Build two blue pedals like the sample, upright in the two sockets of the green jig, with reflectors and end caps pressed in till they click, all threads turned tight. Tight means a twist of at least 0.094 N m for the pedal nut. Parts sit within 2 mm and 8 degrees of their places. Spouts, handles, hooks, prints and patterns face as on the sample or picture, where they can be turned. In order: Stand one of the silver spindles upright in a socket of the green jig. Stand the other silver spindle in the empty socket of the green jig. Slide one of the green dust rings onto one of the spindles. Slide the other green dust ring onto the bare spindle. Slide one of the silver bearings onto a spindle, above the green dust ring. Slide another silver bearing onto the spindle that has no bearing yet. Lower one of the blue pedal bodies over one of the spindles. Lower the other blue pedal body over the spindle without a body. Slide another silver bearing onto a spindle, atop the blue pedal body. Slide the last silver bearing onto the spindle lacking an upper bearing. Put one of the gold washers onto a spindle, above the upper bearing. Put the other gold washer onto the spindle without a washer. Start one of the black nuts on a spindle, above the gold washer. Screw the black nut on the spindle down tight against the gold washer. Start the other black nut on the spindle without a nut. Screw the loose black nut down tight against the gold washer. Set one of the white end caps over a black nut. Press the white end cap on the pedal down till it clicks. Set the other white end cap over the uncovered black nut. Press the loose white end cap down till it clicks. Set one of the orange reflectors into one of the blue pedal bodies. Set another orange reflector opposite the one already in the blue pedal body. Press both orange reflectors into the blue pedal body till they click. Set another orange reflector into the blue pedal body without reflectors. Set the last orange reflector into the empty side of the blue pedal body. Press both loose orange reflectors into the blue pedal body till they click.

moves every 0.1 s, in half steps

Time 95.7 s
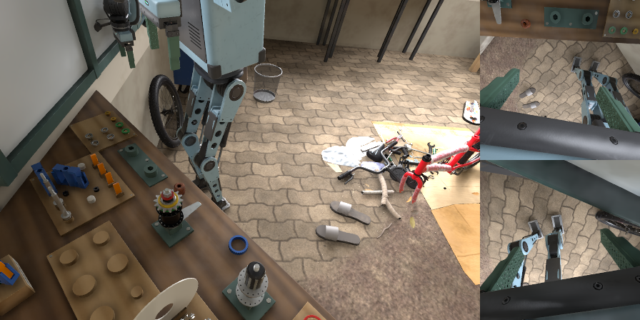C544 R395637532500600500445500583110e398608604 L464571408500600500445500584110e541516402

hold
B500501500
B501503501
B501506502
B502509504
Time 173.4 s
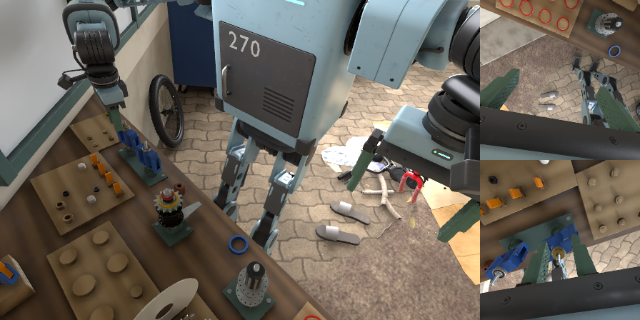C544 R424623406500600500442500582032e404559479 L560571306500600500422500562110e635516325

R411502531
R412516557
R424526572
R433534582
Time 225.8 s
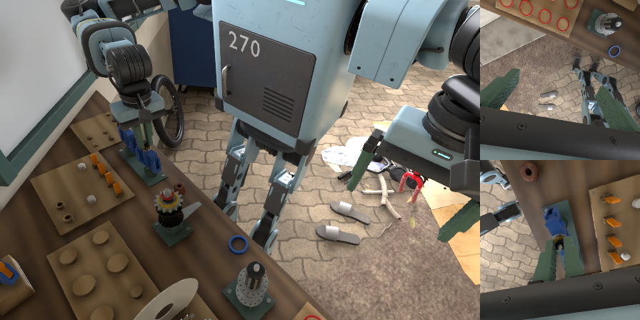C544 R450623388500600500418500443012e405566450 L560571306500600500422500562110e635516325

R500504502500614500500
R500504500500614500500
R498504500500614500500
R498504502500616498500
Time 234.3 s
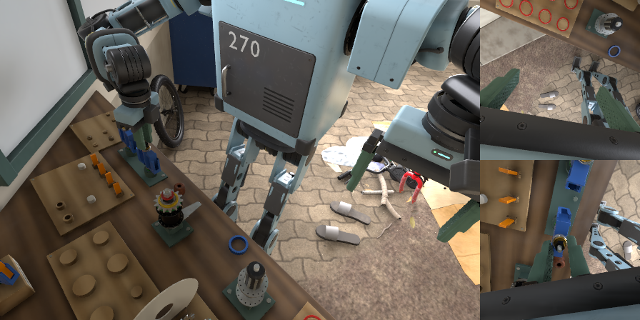C544 R450623388500600500529500596021e411580453 L560571306500600500422500562110e635516325

R500500500500408500500
R500500500500388502500
R502500500500388502500
R502500500502386500500
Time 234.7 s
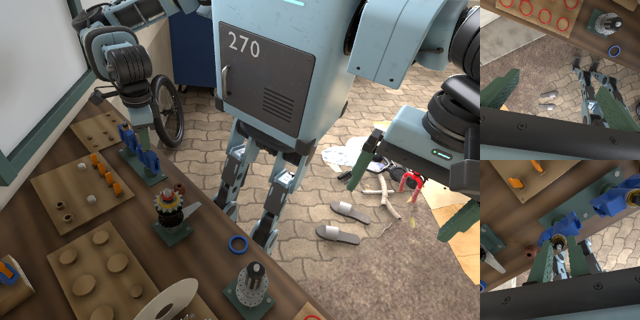C544 R450623388500600500450500587021e408575452 L560571306500600500422500562110e635516324

R500500500502386500500
R500500498500388500500e490474496
R500500500500386500500
R500498500500386502500
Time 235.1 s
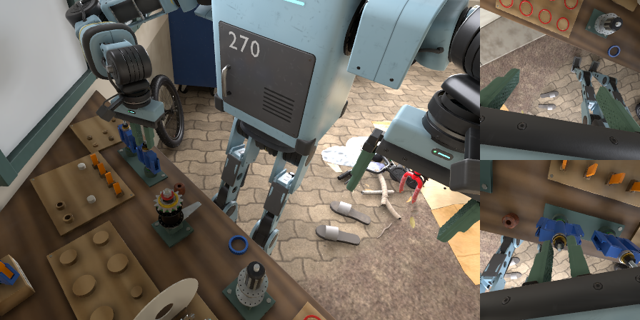C544 R450623388500600500402500521021e406570451 L560571306500600500422500562110e635516325

R500500500500386502500
R500500500500386500500
R500500500502386500500
R500500500502388500500e494476494
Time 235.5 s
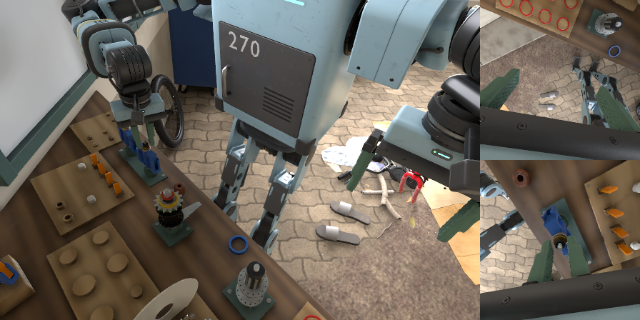C544 R450623388500600500419500441021e405567450 L560571306500600500422500562110e635516325

R500500498500388500500
R500500500500388500500
R500500502500386502500
R500498500500386502500
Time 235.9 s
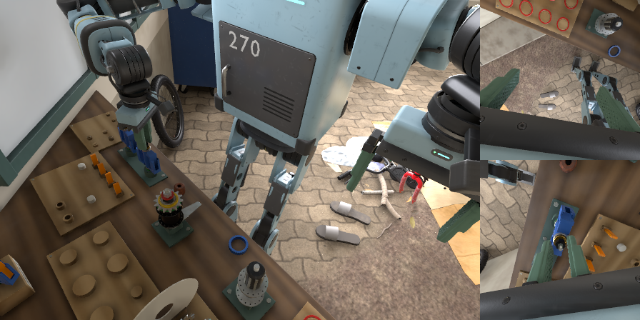C544 R450623388500600500489500401021e404563449 L560571306500600500422500562110e635516325

R500500500500386500500
R500500500500386500500e494478494
R500500500500386500500
R500500500500386500500
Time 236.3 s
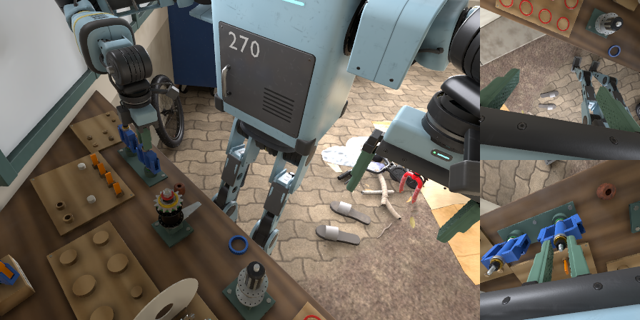C544 R450623388500600500567500425021e403559448 L560571306500600500422500562110e635516324

R500498498500388500500
R500500500500388502500
R500500500500390502500
R500500500500408500500
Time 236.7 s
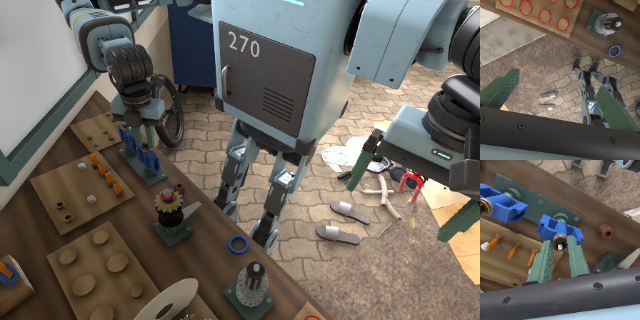C544 R450623388500600500600500497021e403556447 L560571306500600500422500562110e635516324

R500500500500432500500e500484496
R500500500500464500500
hold
hold
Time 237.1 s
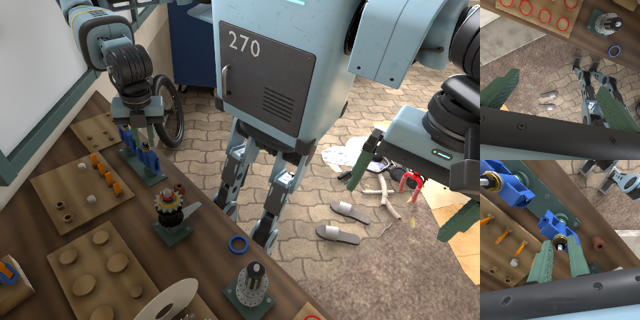C544 R450623388500600500598500519021e403554447 L560571306500600500422500562110e635516325

R500500500500500500479
hold
hold
hold
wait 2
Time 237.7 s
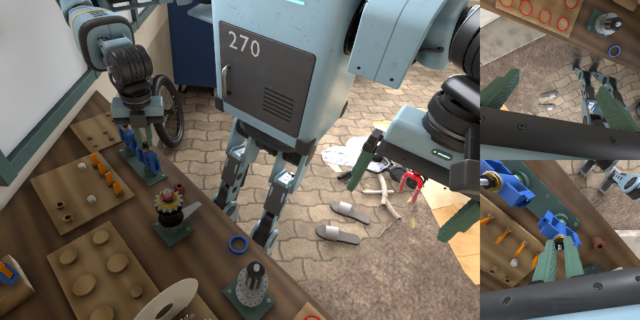C544 R450623388500600500598500520012e403554447 L560571306500600500422500562110e635516325

R500500500500546500500
R500500500500594500500
R500500500500612500500
R500500500500612500500
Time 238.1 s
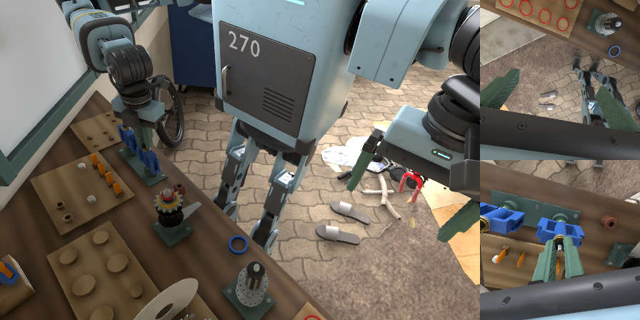C544 R450623388500600500594500467012e403557447 L560571306500600500422500562110e635516325

R500500500500614500500
R500500500498614500500e502512504
R498500500498614500500
R498500500500614498500
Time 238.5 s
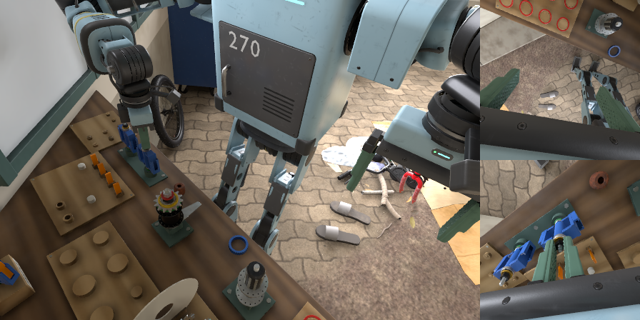C544 R450623388500600500529500404012e404560449 L560571306500600500422500562110e635516325

R500500500500612498500
R500500500500614500500
R500500500500614500500
R500500500500614500500e504512502
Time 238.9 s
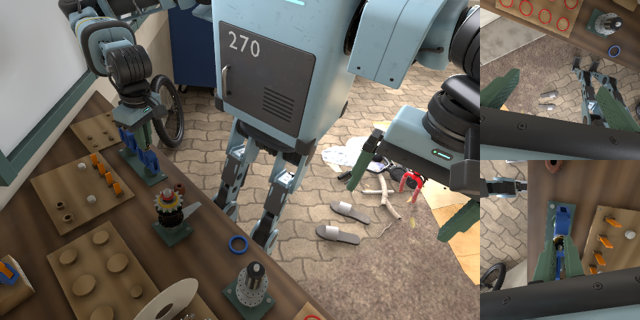C544 R450623388500600500448500415012e405564450 L560571306500600500422500562110e635516325

R500500500500612500500
R500500500500614500500
R500500500500614500500
R500500500500614500500
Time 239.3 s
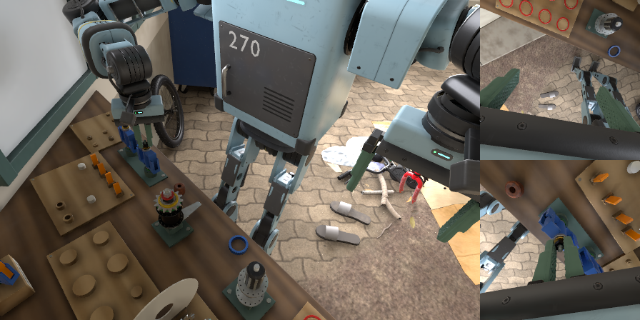C544 R450623388500600500402500481012e406568450 L560571306500600500422500562110e635516325

R500500500498614500500e504516504
R500500500498614500500
R498500500500612500500
R498500500500612500500
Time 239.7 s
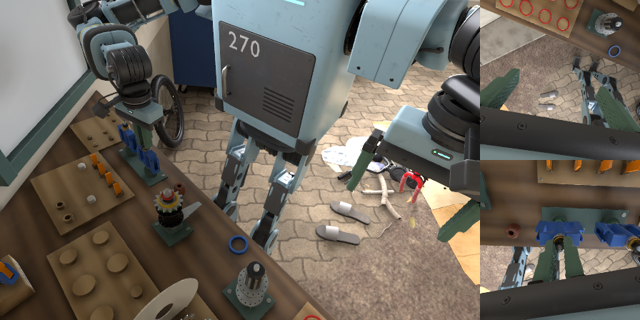C544 R450623388500600500420500560012e407572451 L560571306500600500422500562110e635516325

R500500500500614500500
R500500500498614500500e508518504
R500500500498614500500
R500500500500610500500
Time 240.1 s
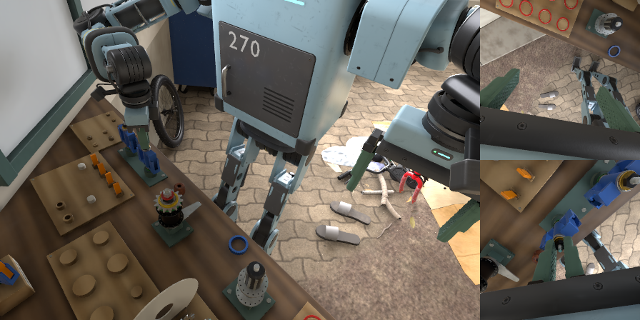C544 R450623388500600500481500598012e409576452 L560571306500600500422500562110e635516325

R500500500500592500500
R500500500500568500510
R500500500498538500509
hold
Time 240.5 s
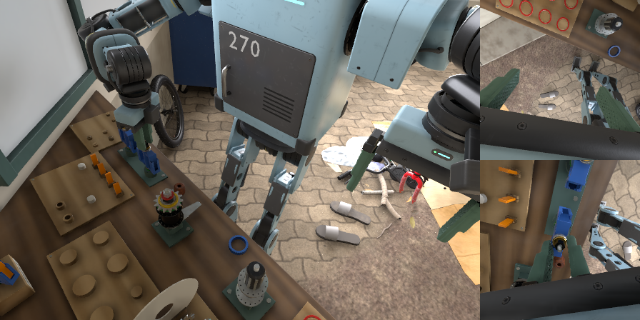C544 R450623388500600500532500595021e411580453 L560571306500600500422500562110e635516325

hold
hold
hold
R500500500502454500500e492482496
R500500500502408500500
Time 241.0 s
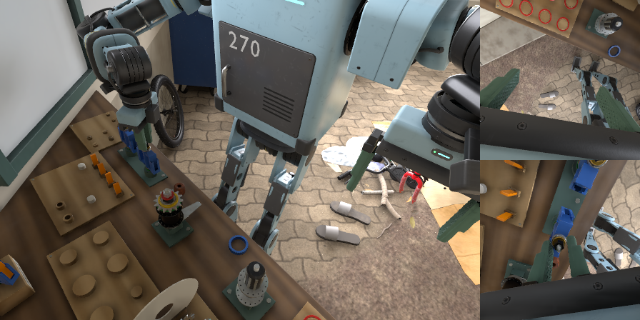C544 R450623388500600500520500598021e410579452 L560571306500600500422500562110e635516325

R498498500500388500500
R500500500500386500500
R500500500500386500500
R500500500500388500500
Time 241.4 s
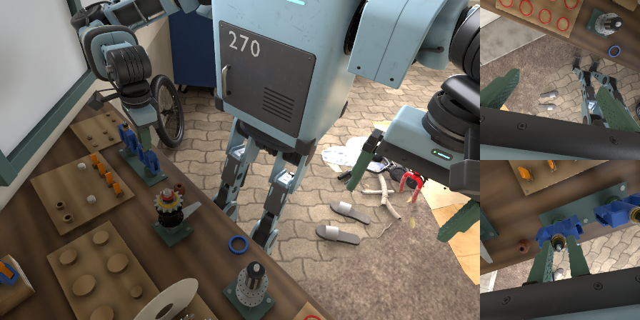C544 R450623388500600500433500575021e408574452 L560571306500600500422500562110e635516325

R500500500500386500500e490474494
R500500500500386502500
R500500500500388502500
R502500500500386500500
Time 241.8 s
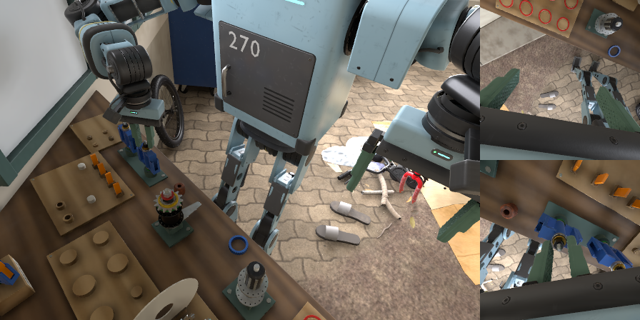C544 R450623388500600500400500500021e406570451 L560571306500600500422500562110e635516325

R500500500502386500500
R500498498500386500500
R502500498500386500500e494478494
R500500500500386502500
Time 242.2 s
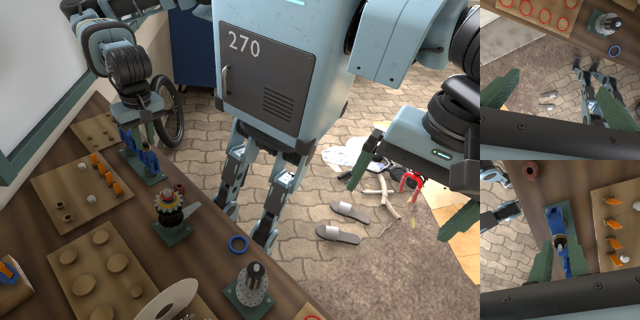C544 R450623388500600500426500433021e405566450 L560571306500600500422500562110e635516325

R500500500500388502500
R500500500500388500500
R500500500500386500500
R500500500500386502500
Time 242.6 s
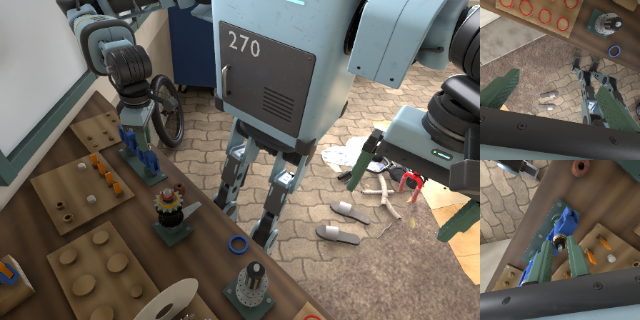C544 R450623388500600500510500401021e404562449 L560571306500600500422500562110e635516325

R500500500500388502500e494478492
R500498500500388500500
R500500500502386500500
R500498500500386502500
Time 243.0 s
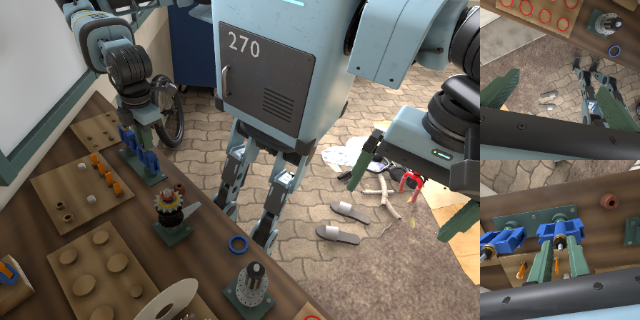C544 R450623388500600500580500441021e403558448 L560571306500600500422500562110e635516324

R500500500500386500500
R500500500500390500500
R500500500500410500500
R500500500500434500500e500484494
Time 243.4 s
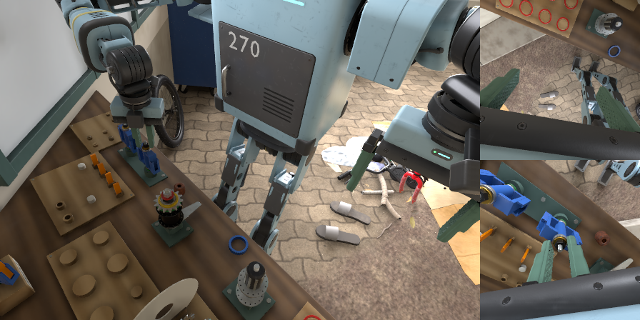C544 R450623388500600500600500503021e403556447 L560571306500600500422500562110e635516324

R500500500500464500500
R500500500500486500500
R500500500500498500500
R500500500500500500479
